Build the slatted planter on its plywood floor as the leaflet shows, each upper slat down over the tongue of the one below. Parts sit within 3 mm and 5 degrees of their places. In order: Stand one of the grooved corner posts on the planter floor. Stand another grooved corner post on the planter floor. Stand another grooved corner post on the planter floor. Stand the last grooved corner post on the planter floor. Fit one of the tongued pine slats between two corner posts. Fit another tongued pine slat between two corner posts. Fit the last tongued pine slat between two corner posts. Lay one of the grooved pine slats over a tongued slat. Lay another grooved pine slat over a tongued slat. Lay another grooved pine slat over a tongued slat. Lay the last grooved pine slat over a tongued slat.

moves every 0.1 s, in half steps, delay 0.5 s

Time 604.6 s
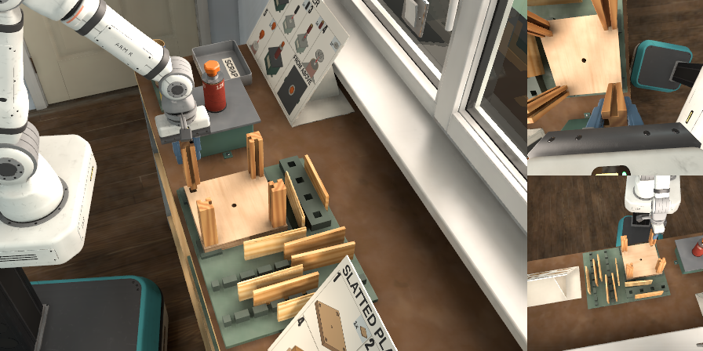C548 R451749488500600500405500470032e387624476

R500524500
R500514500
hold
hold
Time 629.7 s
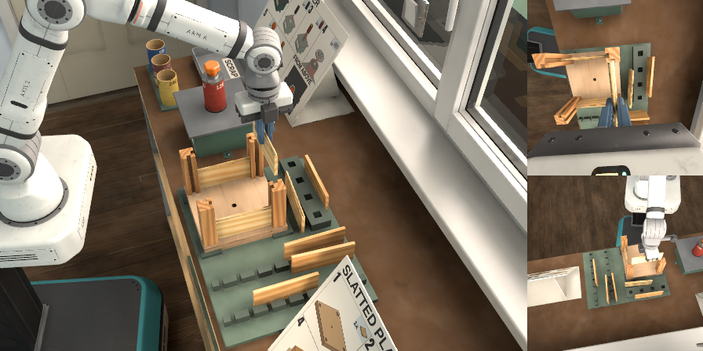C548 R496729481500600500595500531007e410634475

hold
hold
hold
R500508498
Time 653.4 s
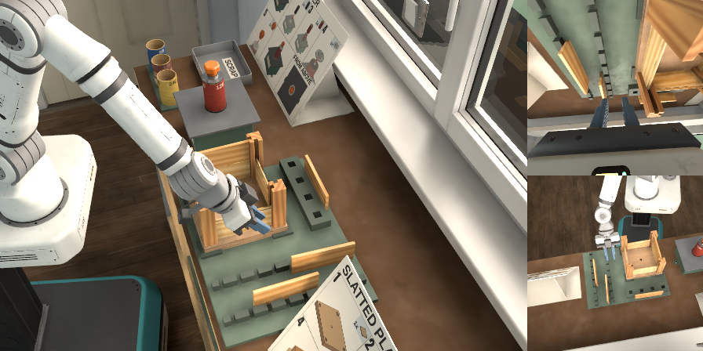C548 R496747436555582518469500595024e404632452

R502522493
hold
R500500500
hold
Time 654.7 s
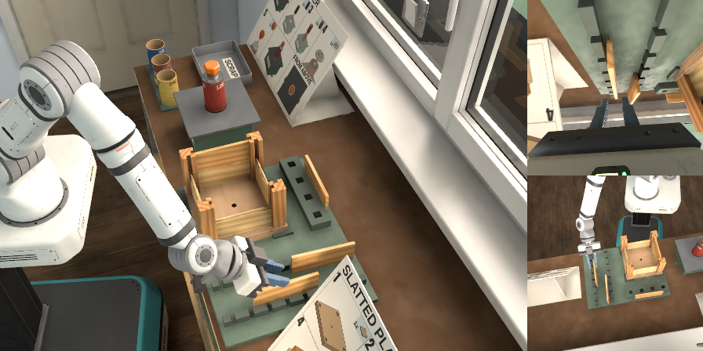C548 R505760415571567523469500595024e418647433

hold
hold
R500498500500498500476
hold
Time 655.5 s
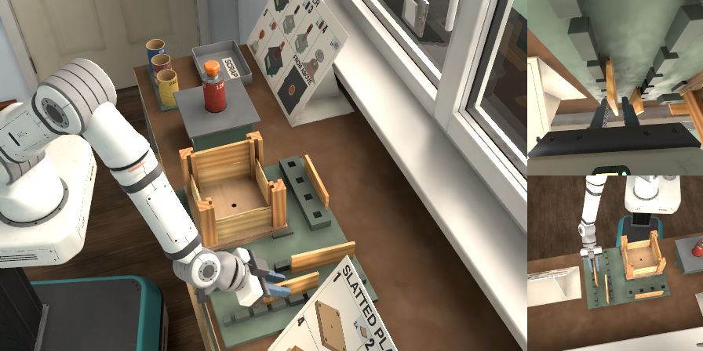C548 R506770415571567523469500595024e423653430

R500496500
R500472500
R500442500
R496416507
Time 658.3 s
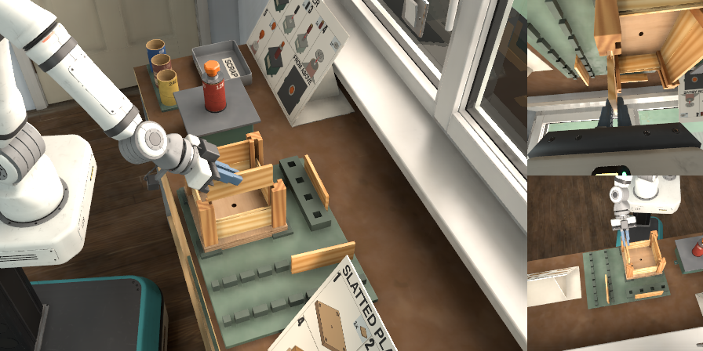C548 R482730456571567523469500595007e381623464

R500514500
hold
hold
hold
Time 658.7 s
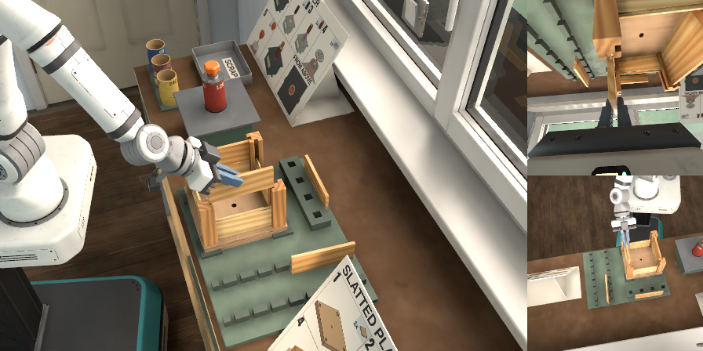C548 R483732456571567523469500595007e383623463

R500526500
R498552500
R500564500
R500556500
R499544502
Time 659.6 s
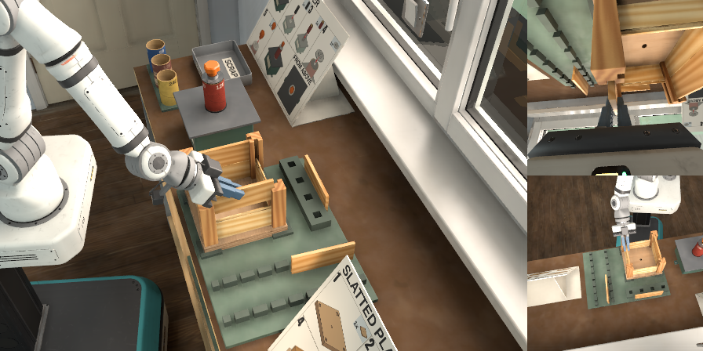C548 R483743456571567523469500595007e393627460

hold
R498512500500498502517
hold
hold
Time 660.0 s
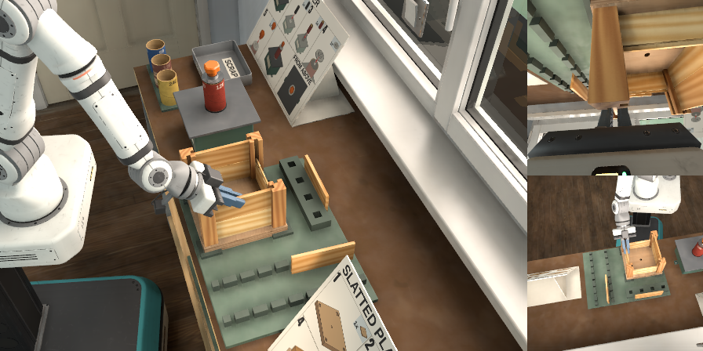C548 R483749456571566523469500595007e399629458

hold
hold
hold
R500484500
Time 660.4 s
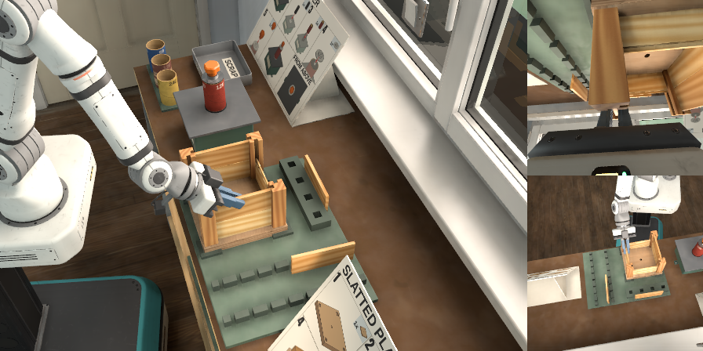C548 R483750456571567523468500595013e399629458

R500458500
R515440494500502500500
R543438481500502498500
R571458468501502498500
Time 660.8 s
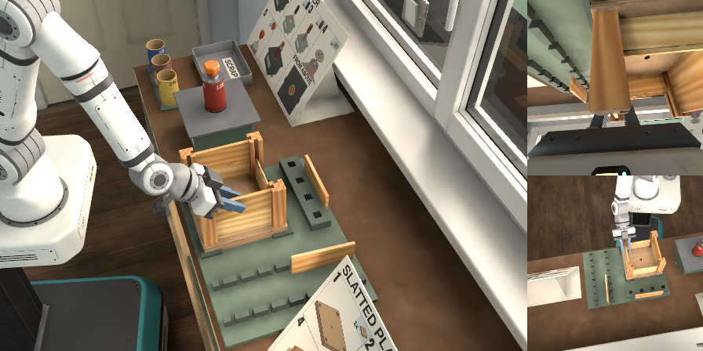C548 R483751456571567524468500595024e400630457

R589490460501504496500
R595516458501504496500
R597528458501504496500
R594534456501504496500
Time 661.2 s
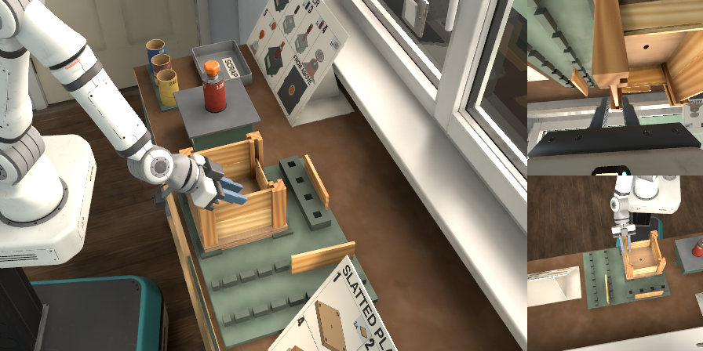C548 R485742456571567523469500595024e394627459

R593540459501504496500
R586550463501504496500
R574560467501504496500
R554562475501502496500
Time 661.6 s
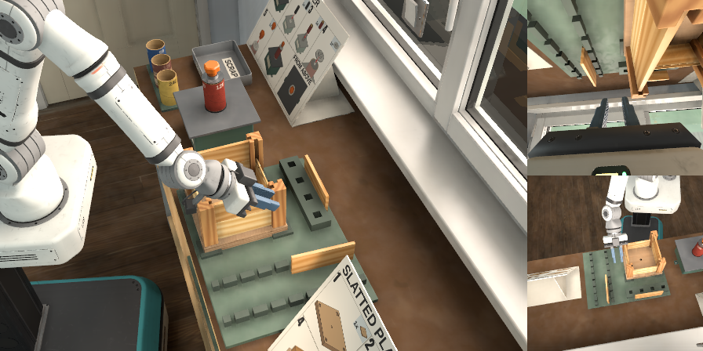C548 R503741447573565522471500596024e402631456

R530552487
R509534496
R502514500
R500504500
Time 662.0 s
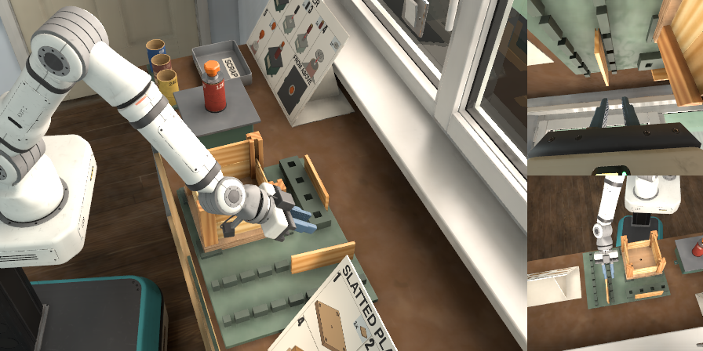C548 R522750439575563521473500596024e419642449

hold
hold
R496514499500502500500
R495530495
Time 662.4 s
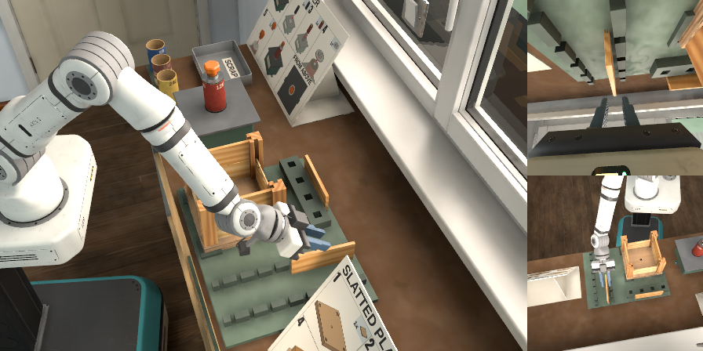C548 R527759436576562521474500596024e428651445

R497540497
R500542498
R498536500
R498526500500500500476
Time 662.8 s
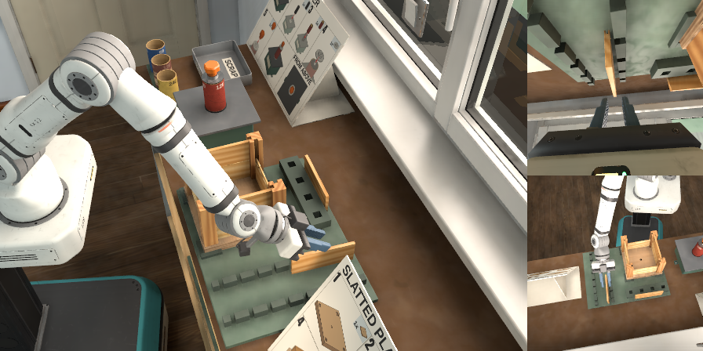C548 R527759436576561521474500597024e429651445

R500514500
R500504500
hold
hold
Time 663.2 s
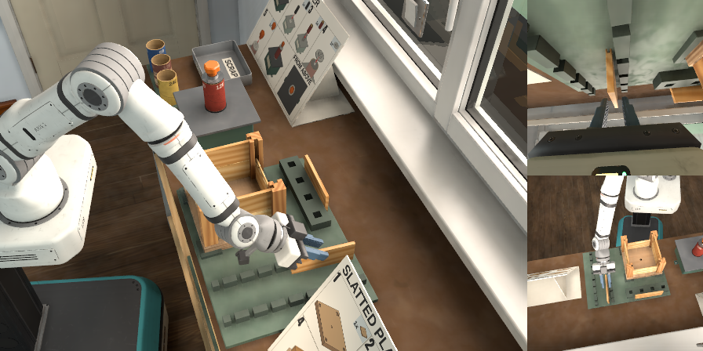C548 R527768436576562520475500597024e432655444

hold
R500494500
R500472500
R500444500
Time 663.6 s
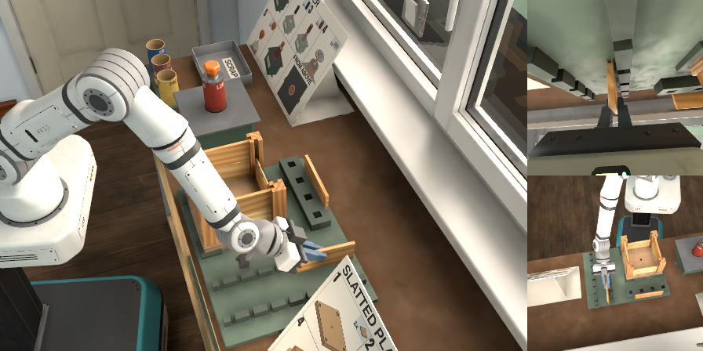C548 R527771436576561520475500597008e434658443

R500416500499500496500
R498402500497502495500
R496394507497506495500
R492392516497512497500
R484394529500522502500
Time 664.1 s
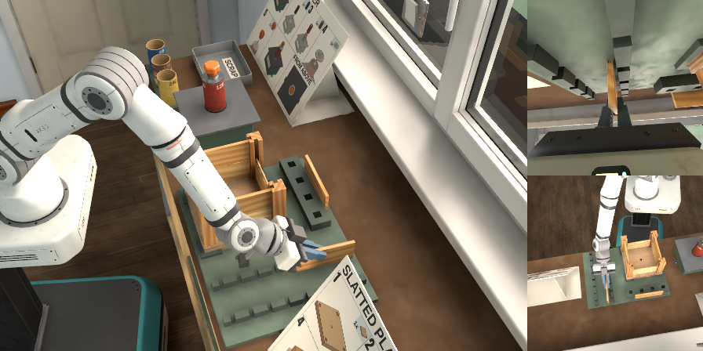C548 R527768436576561520475500597007e433656444

R476404539502532508500
R473424548505542513500
R468448553508546517500
R471468548508542515500
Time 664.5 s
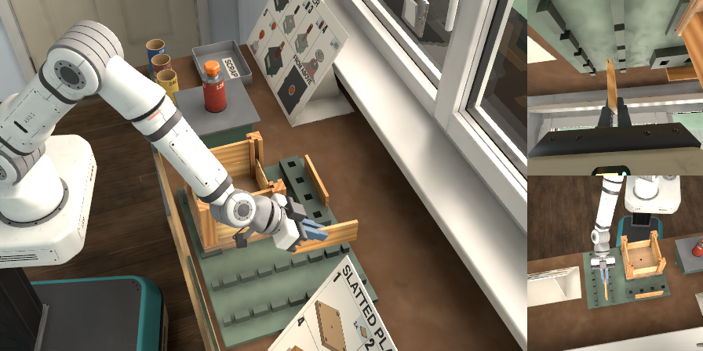C548 R526749436578560518477502597007e423645448

R475480539504536509500
R476490537504534507500
R474494543502540508500
R467494551502546508500
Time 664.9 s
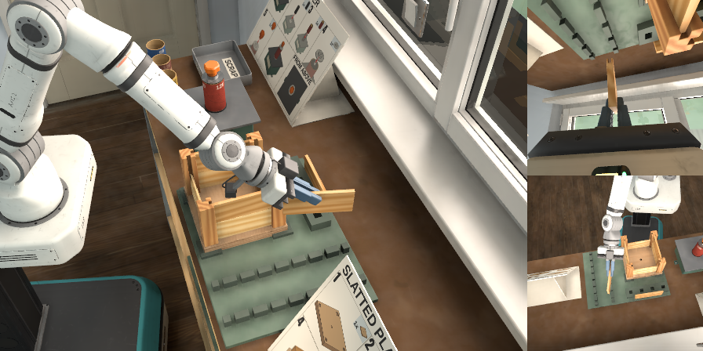C548 R522729444578563501498500600007e408633460

R464496554499550504500
R464500554497550503500
R463502552494548499500
R463502552491548498500
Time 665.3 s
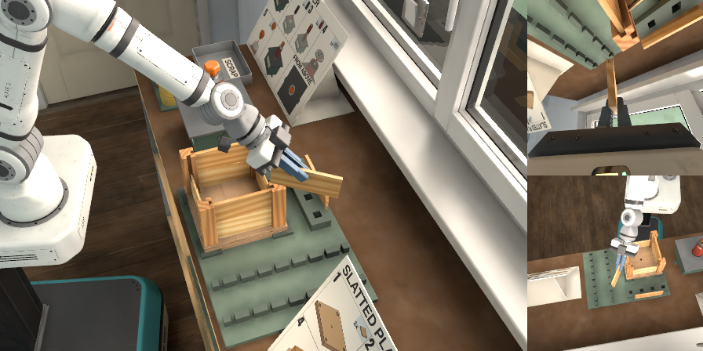C548 R516724453570570484526496596007e401629468

R465500552491548496500
R467502549488550495500
R466506547488548493500
R468508545488546493500
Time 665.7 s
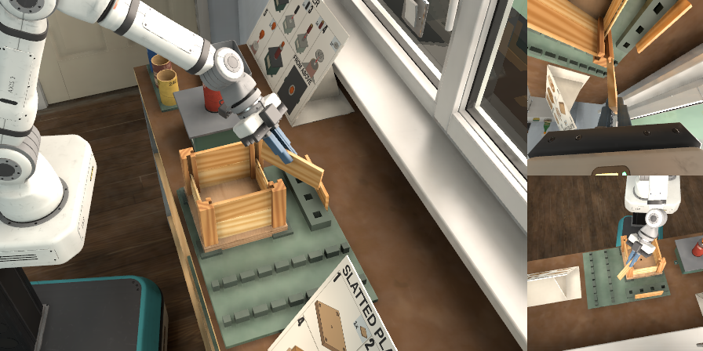C548 R509724464558572461558498581007e400629476

R475514533491536496500
R484518520493524498500
R494516508
R499510502
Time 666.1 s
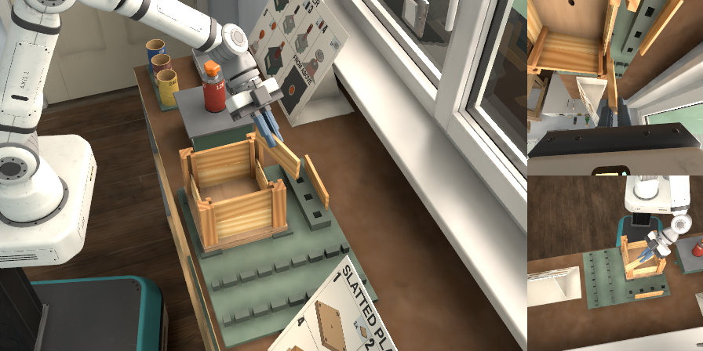C548 R502724475541568439583500556007e405632486

R500508500
hold
R500504500
R500504500
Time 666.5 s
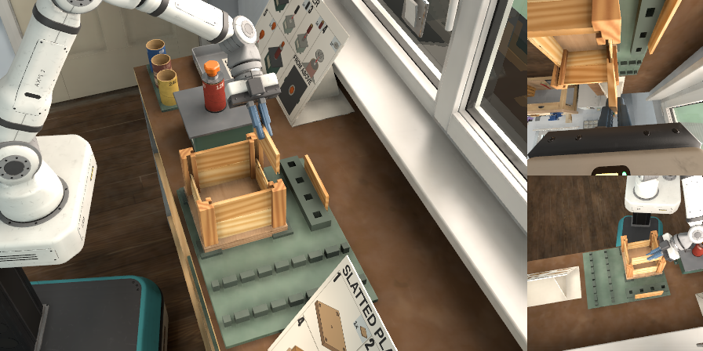C548 R497727482526562426595500532007e412638494

hold
hold
hold
R498508499502500500500
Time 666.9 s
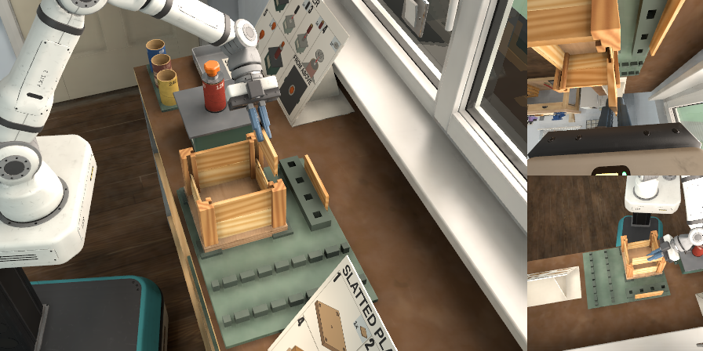C548 R497729482525561425595500531007e413639495

R498518499
R500520498
R500518500
R500518500
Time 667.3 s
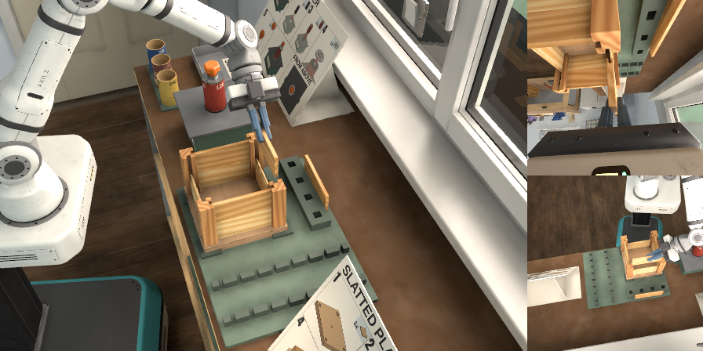C548 R497730482525561425595500532007e413639495

R498516500
R500510500
hold
hold
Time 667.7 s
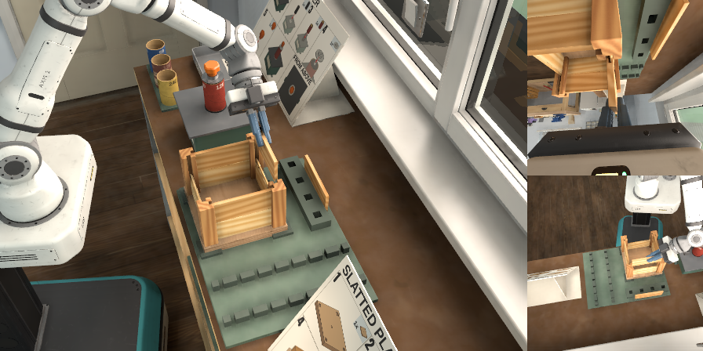C548 R497733482525562426595499532007e414640495

hold
R500526500
R500550500
R500562500
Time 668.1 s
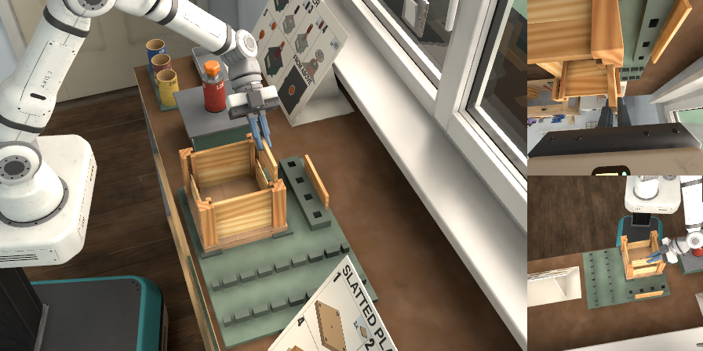C548 R496736482525562426595499532007e416641496

R500556502
R498544500
R500532500
R500518500
hold
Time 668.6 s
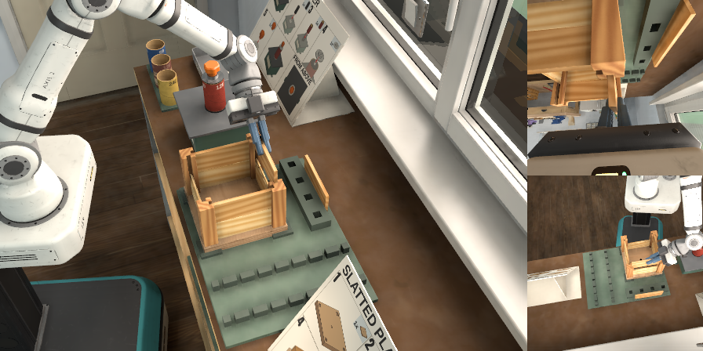C548 R496741482525562426595499531007e418643497

hold
R500510500500500502517
hold
hold
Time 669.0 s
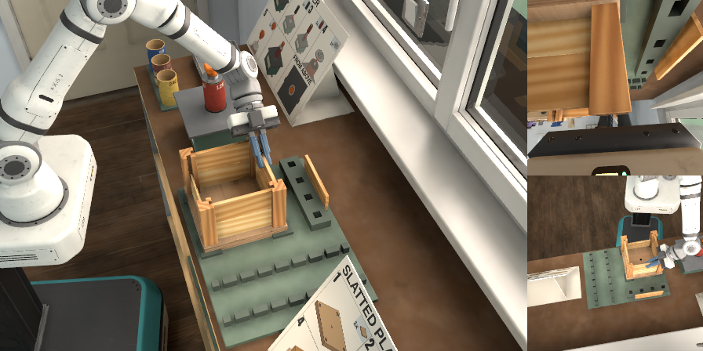C548 R497750482525562426595499531007e423647499

hold
R498492500
R500470500
R502444501
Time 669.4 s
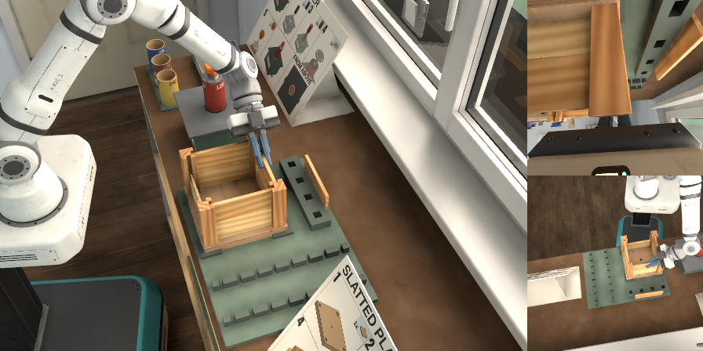C548 R496750482525562426595499531007e423648500

R515428504502500500500
R536432512
R564474519502502501500
R584520525505502503500
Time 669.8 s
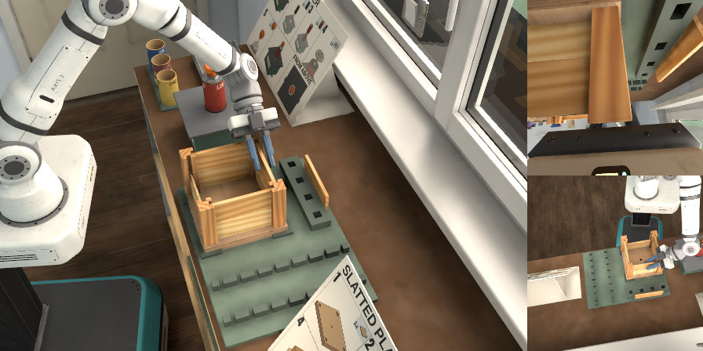C548 R496751482525562426595500531024e423648500

R593550529505502503500
R591556527504502501500
R577566522504500501500
R564576517
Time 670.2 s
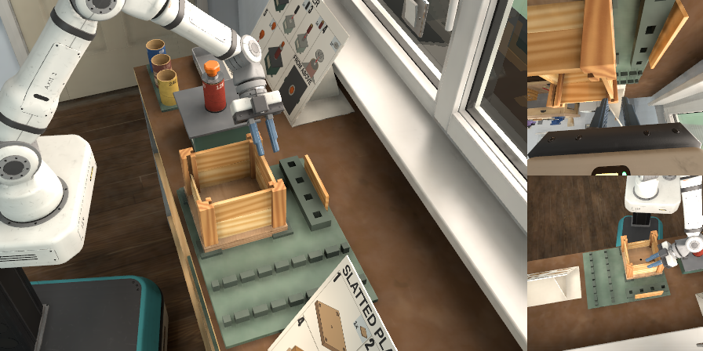C548 R500738483525563426595499532024e419644497

R538568511502500500500
R516550506
R504526501
R500510500
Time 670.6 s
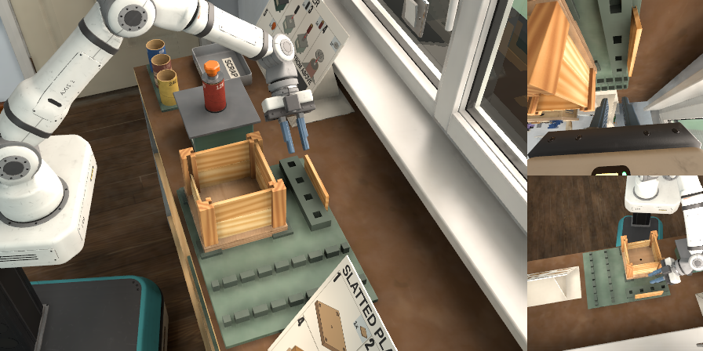C548 R518745489522566428596500530024e432658501

hold
hold
R500514498
R499532496500498500500
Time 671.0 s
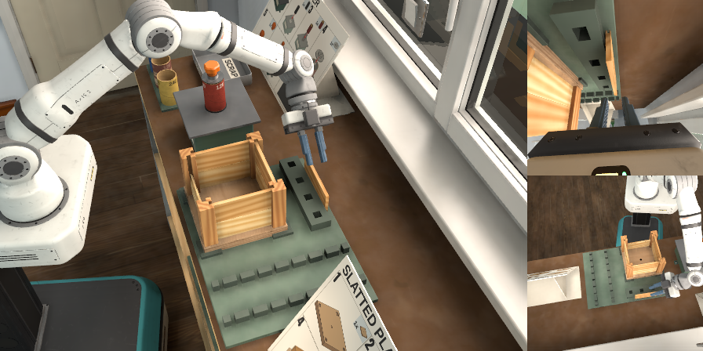C548 R527759492522567429596500529024e441671504

R499544496
R500544500
R500536500
R500528500
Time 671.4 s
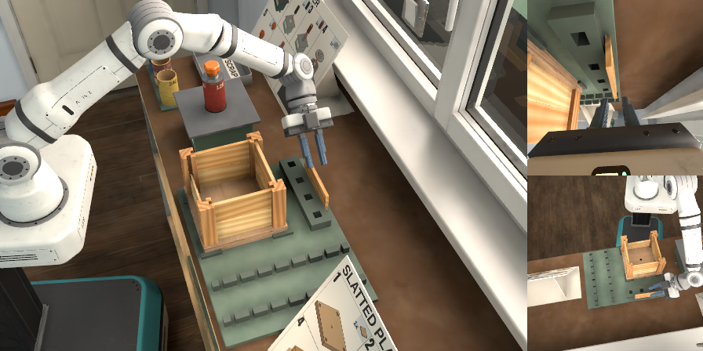C548 R527760492522567429596500529024e442671504

R500514500
R498506500
hold
R500500500500500500476
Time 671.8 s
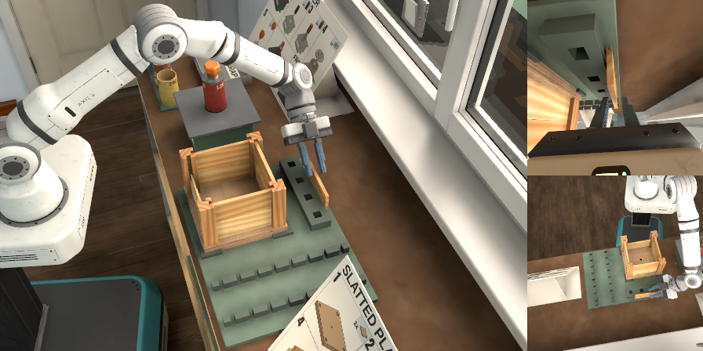C548 R527768491523567429595500530024e444675505

hold
hold
hold
hold
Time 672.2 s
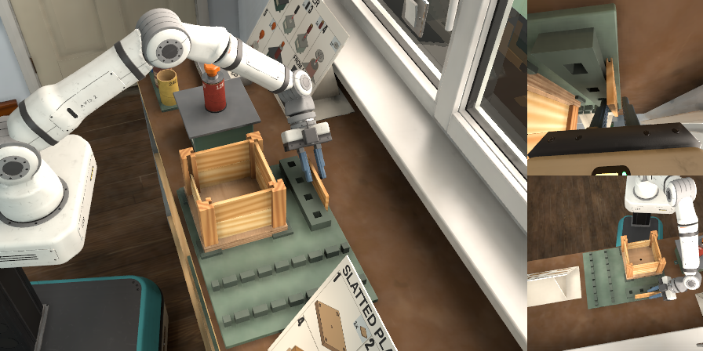C548 R527772491523567429595500530024e445677505

hold
R498494500
R500470500
R500442500
